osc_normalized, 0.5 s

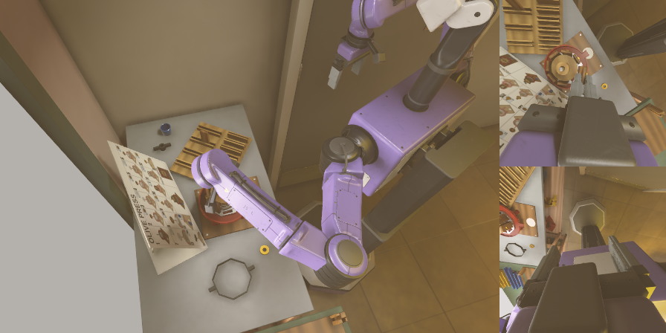R 259 40 432, 0 0 -100, 0 -100 0, 94. L 230 482 297, 16 -38 -91, -93 -38 0, 8. Base. Camera -128 718 1085, 40 -33 -86, -61 -79 2

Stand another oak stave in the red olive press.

[0.000, 0.000, 0.000, 0.000, 0.000, 0.000, -1.00, -0.012, -0.006, -0.495, -0.010, 0.011, 0.007, 1.00, 0.000, 0.000, 0.000]
